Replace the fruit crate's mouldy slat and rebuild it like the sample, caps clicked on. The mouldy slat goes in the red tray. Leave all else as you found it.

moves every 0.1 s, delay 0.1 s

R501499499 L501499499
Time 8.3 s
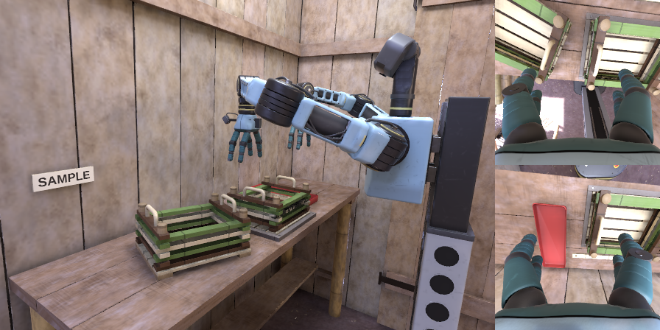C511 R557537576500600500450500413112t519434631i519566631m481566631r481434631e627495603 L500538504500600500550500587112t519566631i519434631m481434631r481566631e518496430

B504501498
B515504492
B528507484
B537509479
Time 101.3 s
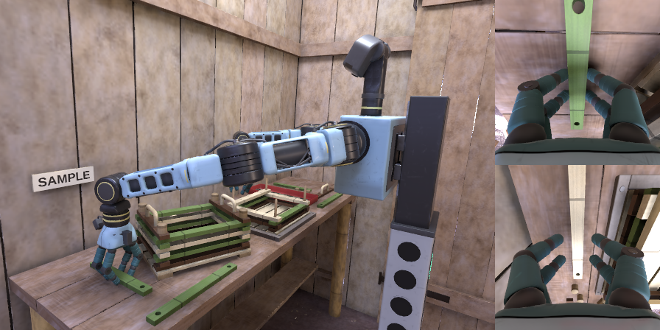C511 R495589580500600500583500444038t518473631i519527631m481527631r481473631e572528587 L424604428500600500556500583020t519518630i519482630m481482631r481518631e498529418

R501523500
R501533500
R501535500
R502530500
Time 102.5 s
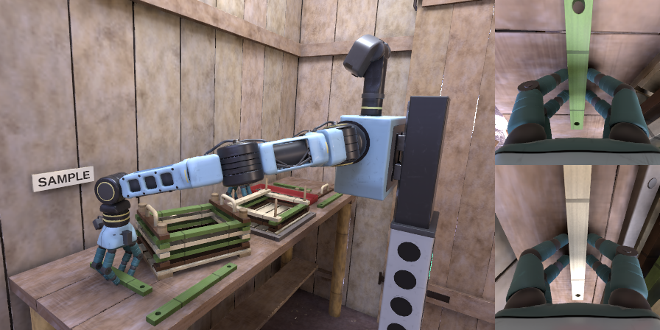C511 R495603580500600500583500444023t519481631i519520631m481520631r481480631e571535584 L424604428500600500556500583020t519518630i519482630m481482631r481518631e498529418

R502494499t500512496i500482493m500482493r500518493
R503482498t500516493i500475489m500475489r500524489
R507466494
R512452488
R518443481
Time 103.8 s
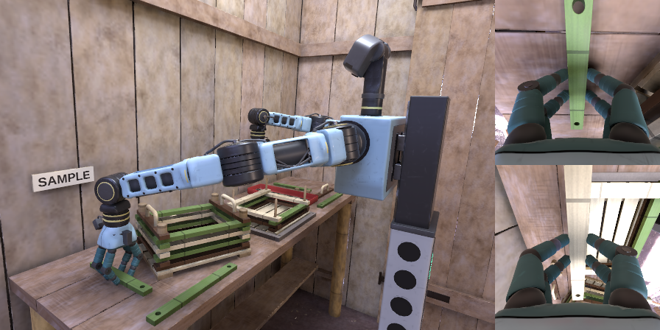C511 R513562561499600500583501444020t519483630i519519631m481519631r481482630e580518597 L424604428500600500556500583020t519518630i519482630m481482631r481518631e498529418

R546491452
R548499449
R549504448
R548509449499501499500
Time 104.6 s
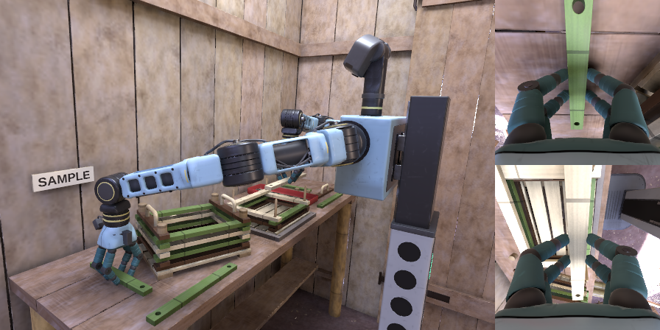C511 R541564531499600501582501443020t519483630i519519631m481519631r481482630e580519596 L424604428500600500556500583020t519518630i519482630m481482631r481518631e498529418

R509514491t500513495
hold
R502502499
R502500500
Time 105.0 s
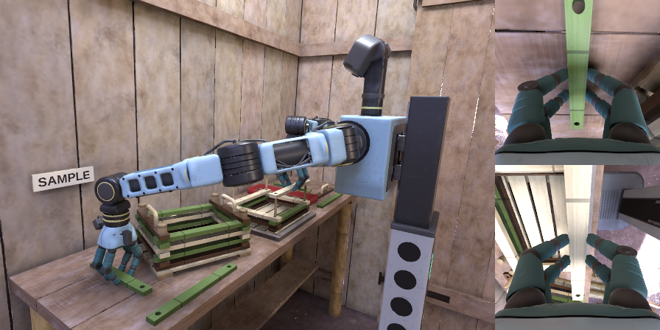C511 R544569527500600500582500443020t519483630i519519631m481519631r481482630e578521595 L424604428500600500556500583020t519518630i519482630m481482631r481518631e498529418

hold
hold
R501503501500499500500
R500507501
R500512501
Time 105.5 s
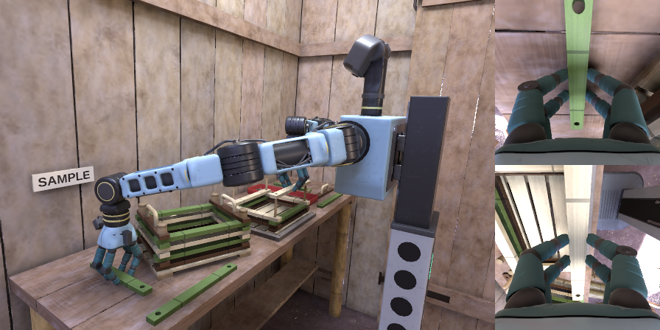C511 R544569528500600500582500443020t519483630i519519631m481519631r481482630e578521595 L424604428500600500556500583020t519518630i519482630m481482631r481518631e498529418

R501515501
R501521500
R501526500e500508499
R501530500
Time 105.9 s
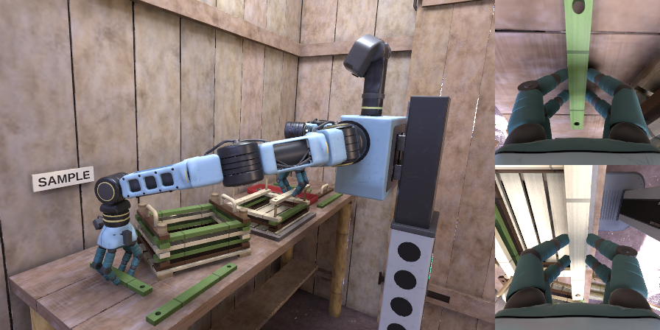C511 R544575528500600500583500444020t519483630i519519631m481519631r481482630e579524595 L424604428500600500556500583020t519518630i519482630m481482631r481518631e498529418

R501530501
R501525501
R501519501
R501512501
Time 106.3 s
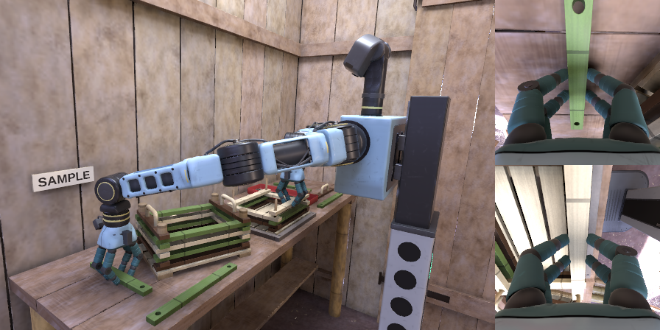C511 R544584528500600500583500444020t519483630i519519631m481519631r481482630e579527595 L424604428500600500556500583020t519518630i519482630m481482631r481518631e498529418

hold
R501502500
hold
hold
R501500500t500507498i500487495m500487495r500512496
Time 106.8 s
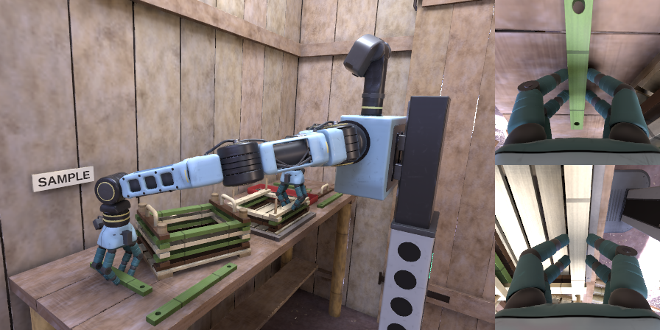C511 R544587528500600500583500444020t519483630i519519631m481519631r481482630e579528595 L424604428500600500556500583020t519518630i519482630m481482631r481518631e498529418

R501501500t500501500i500501500m500501500r500501500
Rt500498500i500502500m500502500r500498500
R501499500t500496500i500504500m500504500r500496500
R501492500t500493500i500506500m500506500r500493500
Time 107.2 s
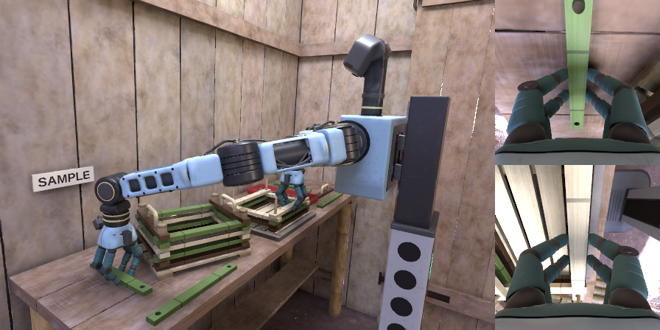C511 R544587528500600500583500444024t519481630i519521631m481521631r481480631e579529595 L424604428500600500556500583020t519518630i519482630m481482631r481518631e498529418

R501483501500499500500t500493500i500506500m500506500r500493500
R502473508500495500500i500504500m500504500
R504467518500490500500
R507467534500486500500t500499501
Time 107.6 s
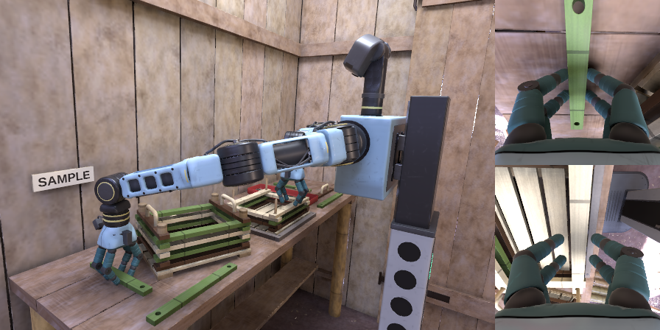C511 R544581529500600500584500446037t519474630i519527631m481527631r481474631e579527596 L424604428500600500556500583020t519518630i519482630m481482631r481518631e498529418

R510470548500482500500
R512476559500480500500
R512480564500479500500
R513483567501479499500
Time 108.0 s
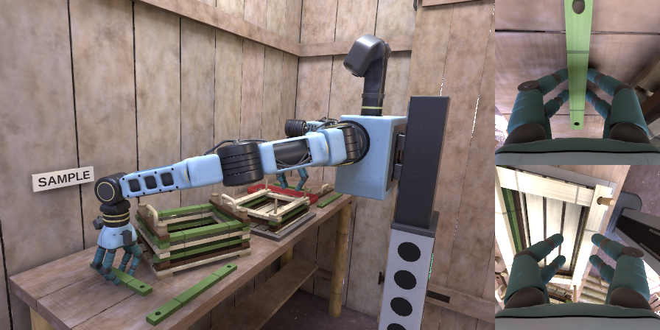C511 R546572544499600499593500464038t519473631i519527631m481527631r481473631e590522604 L424604428500600500556500583020t519518630i519482630m481482631r481518631e498529418

R513486568501479499500
R513488569501479500500
R514492570501479500500
R514496570501479500500
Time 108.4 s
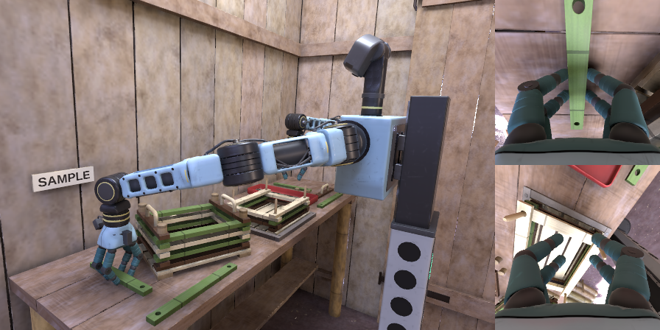C511 R550567566500600499599500486038t519473631i519527631m481527631r481473631e608520612 L424604428500600500556500583020t519518630i519482630m481482631r481518631e498529418

R514500570501478500500
R514505570500478500500
R514509570501479500500
R514511570501479500500
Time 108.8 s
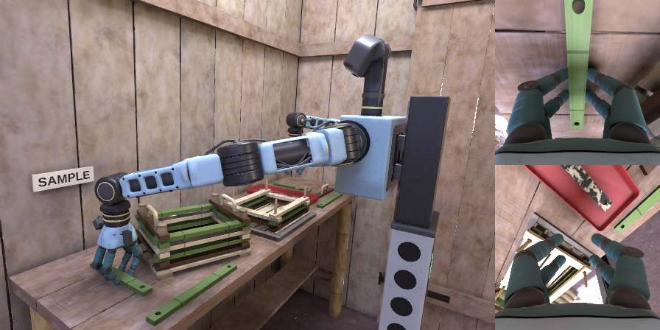C511 R553567589500600499599500511038t519473631i519527631m481527631r481473631e624521614 L424604428500600500556500583020t519518630i519482630m481482631r481518631e497529418

R513513570501479500500
R513513569501479500500
R513513569501479500500
R514514569501478500500e508498500
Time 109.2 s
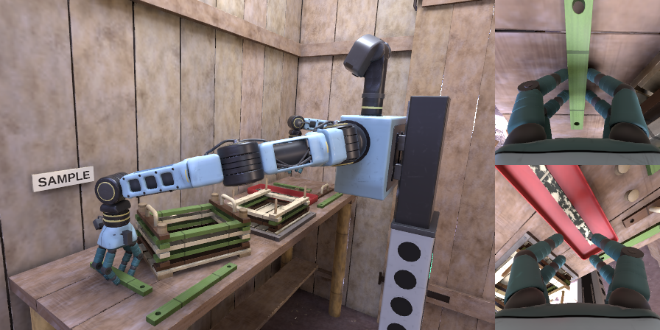C511 R557571611500600499594501534038t519473631i519527631m481527631r481473631e633522613 L424604428500600500556500583020t519518630i519482630m481482631r481518631e498529418

R514514570501478500500e503499499
R514513570501479500500
R513513570501479500500
R513514569502479500500
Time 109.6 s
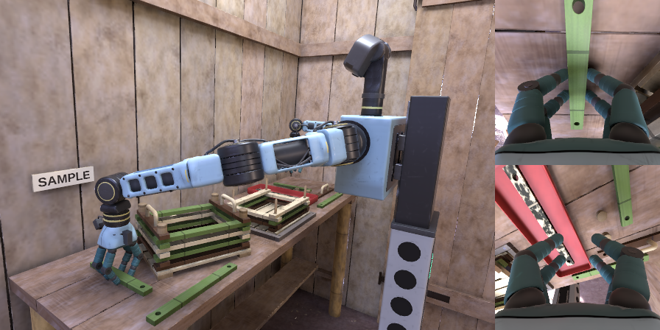C511 R561576636500600498582501558038t519473631i519527631m481527631r481473631e634522613 L424604428500600500556500583020t519518630i519482630m481482631r481518631e498529418

R513516568502479500500
R513520563502479500500
R511523556501481500500
R509526542501484500500
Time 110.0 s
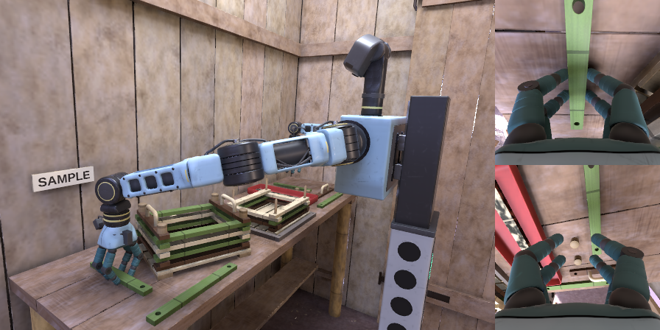C511 R565581657500600499566501575038t519473631i519527631m481527631r481473631e628524614 L424604428500600500556500583020t519518630i519482630m481482631r481518631e498529418

R506527528502487500500
R504520515
hold
R502505502
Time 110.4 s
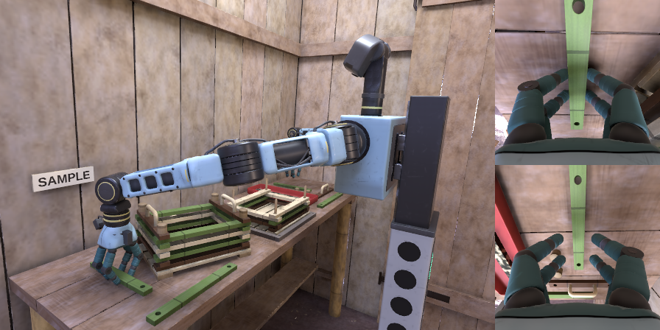C511 R566588664500600499558500582038t519473631i519527631m481527631r481473631e623526614 L424604428500600500556500583020t519518630i519482630m481482631r481518631e498529418

hold
hold
hold
R500508500
R500517500
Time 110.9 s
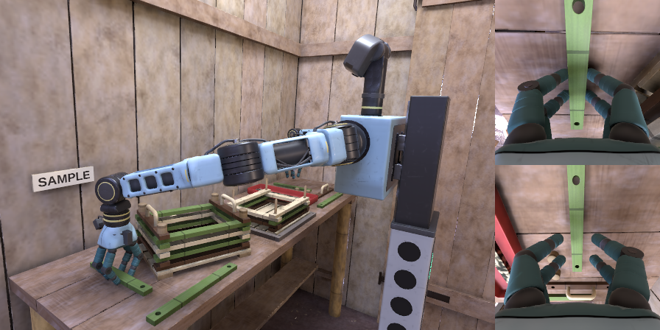C511 R566589665500600500557500582038t519473631i519527631m481527631r481473631e623527613 L424604428500600500556500583020t519518630i519482630m481482631r481518631e498529418

R500529499
R500535499
R500533499
R501526499t500506500i500495500m500495500r500504500
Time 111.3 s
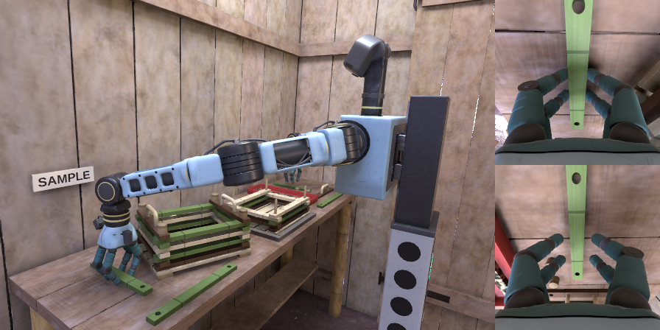C511 R566598665500600500557500582038t519473631i519527631m481527631r481473631e621530613 L424604428500600500556500583020t519518630i519482630m481482631r481518631e498529418

R501516499
R501508500t500506500i500495500m500495500r500504500
Rt500506500i500495500m500495500r500504500
Rt500506500i500495500m500495500r500504500
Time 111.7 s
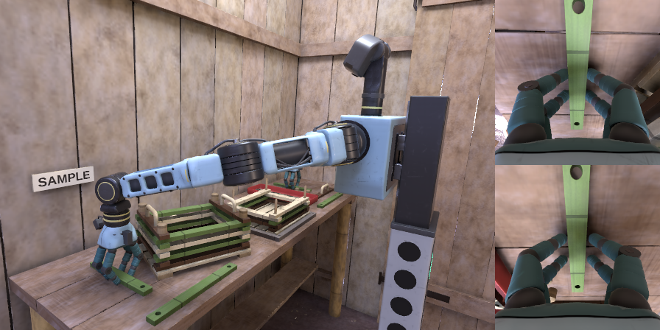C511 R566603665500600500557500582028t519479631i519523631m481523631r481476631e620532613 L424604428500600500556500583020t519518630i519482630m481482631r481518631e498529418

Rt500506500i500495500m500495500r500504500
Rt500501499i500501500m500501500r500504500
Rt500502499i500499499m500499499r500500501
R502500499t500508497i500489496m500489496r500508497 L501498500
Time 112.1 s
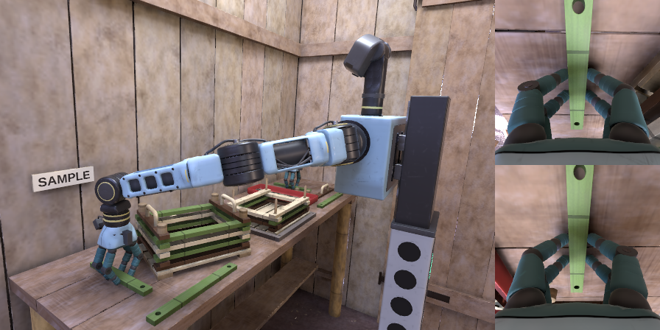C511 R566603665500600500557500582023t519481632i519521632m481520631r481480631e620532613 L424604428500600500556500583020t519518630i519482630m481482631r481518631e498529418

R501493498t500514495i500479492m500479492r500517493 L501488500
R500485496t500518493i500474489m500474489r500524489 L501474500
R498477488r500523490 L501456500
R497472479 L502442499
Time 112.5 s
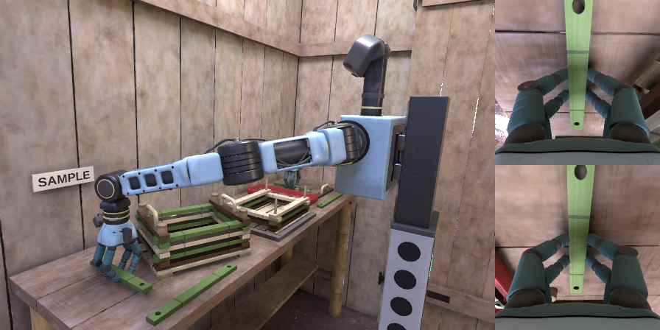C511 R565602664500600500557500582020t519483631i519519631m481518631r481481630e621531613 L424601428500600500557500582020t519518630i519482630m481482631r481518631e498528417

R494472468 L502433499
R492474461 L502430500
R490478455 L504432502
R489481452 L507437506
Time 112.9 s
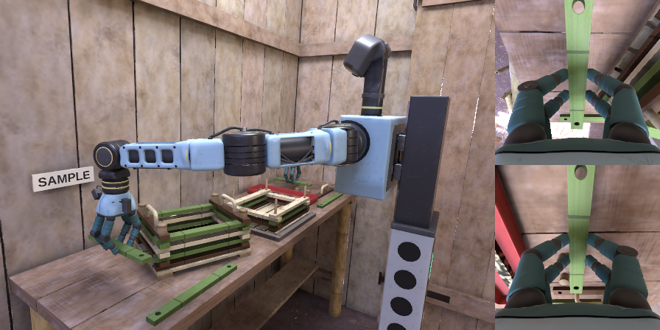C511 R564593656500600501557499582020t519483631i519519631m481518631r481482630e627528613 L424581428499600500557500583020t519518630i519482630m481482631r481518631e499522413

R489483451 L513447512
R489483450 L519457518
R489484450e505493500 L528468527
R489484450 L536477535
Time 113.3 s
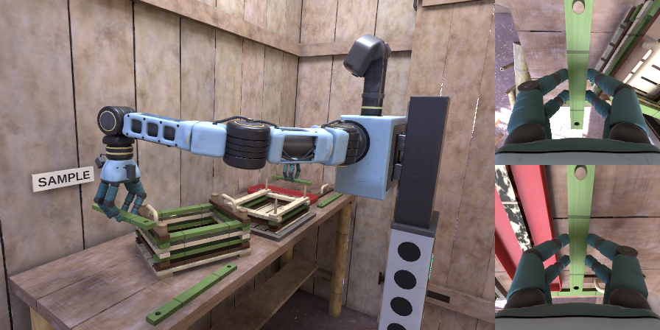C511 R560588640500600501557499582020t519483631i519519631m481518631r481482630e632526613 L427563432499600500556500583020t519518630i519482630m481482631r481518631e501517411

R489484450 L543487542t499486495i500522491r500475488
R489484450 L547493547
R489484450 L550498550e507498492
R489484451 L552500551
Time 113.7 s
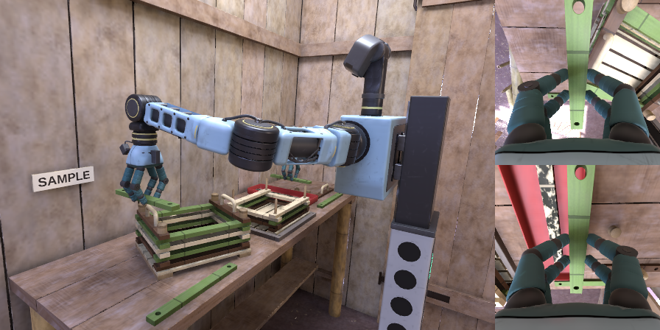C511 R556583624500600501557499582020t519483631i519519631m481518631r481482630e632524613 L439557444499600499556501583020t518518630i519482630m481482631r481518631e504517406

R489484451 L552501552
R489485451 L552502551
R489484451 L552503551
R489484450 L552503551
